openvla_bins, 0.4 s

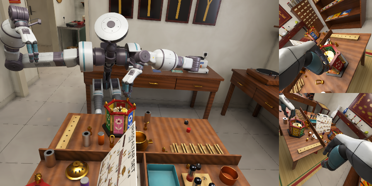R -608 -200 1015, -8 89 44, 58 40 -71, 24, tips 21 35 153, 30 80 155, 6 81 154. L -73 8 1132, -6 90 43, 49 -35 80, 2, tips 21 -45 153, 30 -68 155, 6 -67 155. Base. Camera 1475, 8 -89 -44

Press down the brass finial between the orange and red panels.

128 128 128 128 128 128 52 128 128 128 128 128 128 128 128 128 127 134 131 128 128 128 0 128 123 127 128 131 127 128 130 128 128 128 128
